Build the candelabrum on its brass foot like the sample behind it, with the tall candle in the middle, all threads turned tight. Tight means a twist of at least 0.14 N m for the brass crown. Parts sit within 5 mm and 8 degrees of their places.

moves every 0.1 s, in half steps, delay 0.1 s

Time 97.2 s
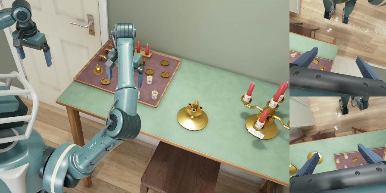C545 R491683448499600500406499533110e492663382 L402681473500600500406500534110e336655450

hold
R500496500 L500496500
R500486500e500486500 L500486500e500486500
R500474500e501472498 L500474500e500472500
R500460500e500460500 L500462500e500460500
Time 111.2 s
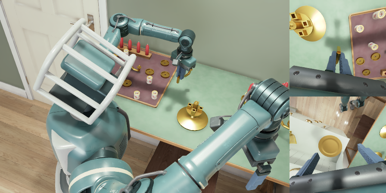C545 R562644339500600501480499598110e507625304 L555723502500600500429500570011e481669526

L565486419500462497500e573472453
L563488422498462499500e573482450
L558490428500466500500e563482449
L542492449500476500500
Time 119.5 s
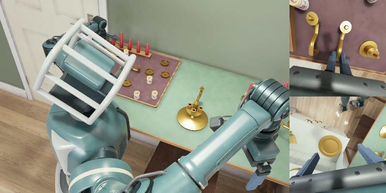C545 R562644339500600501480499598110e507625304 L452751575499600502461501408011e407696513

hold
L500498500500500497500
L500490500498500496500
L500480500
L500472500
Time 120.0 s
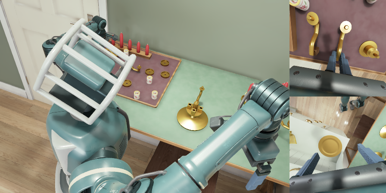C545 R562644339500600501480499598110e507625304 L452750575501600501461501408011e407696513

L500468500
L507460495500504500500
L519452485500508500500
L531454471500516500500
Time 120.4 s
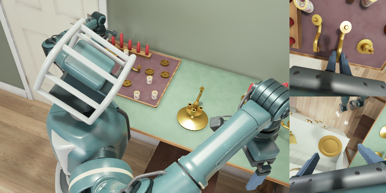C545 R562644339500600501480499598110e507625304 L452744575501600501460501408011e407694513

L540466460500528500500e503500503
L547478456500536500500e505502504
L549484456498540499500e506500505
L547490456497540500500e506498505
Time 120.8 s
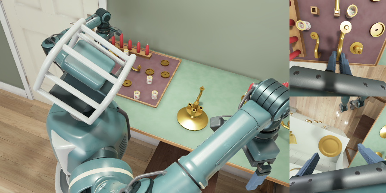C545 R562644339500600501480499598110e506625304 L460736567501600501444502417011e407694514

L547492456500540500500e512502508
L547492456500540500500
L547492456498540499500
L547494456497538500500
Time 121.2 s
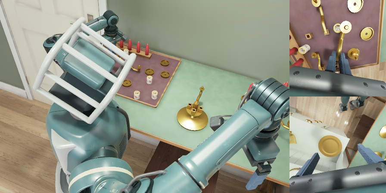C545 R562644339500600501480499598110e506624304 L470734558501600501422501437011e409693515

L548492457500538500500
L548492457500540500500
L547492456500540500500
L547492456498540499500
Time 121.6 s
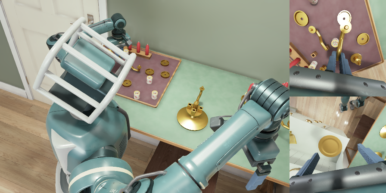C545 R562644339500600501480499598110e506624304 L479733550501600501409501458011e412692518

L547492456498540499500e530500518
L547492456500538500500e530504518
L547490456500538500500
L547490456500540500500
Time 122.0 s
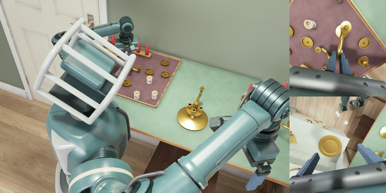C545 R562644339500600501480499598110e506625304 L488732541501600500401501486011e418692521

L547492456500540500500
L548492457500540500500
L548492457497538500500
L547492456497538500500
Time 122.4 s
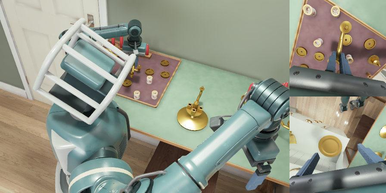C545 R562644339500600501480499598110e506625304 L500730531501600501402501518011e425690525

L547492456500540500500
L547492456500540500500
L547492456500540500500
L547494456498538499500
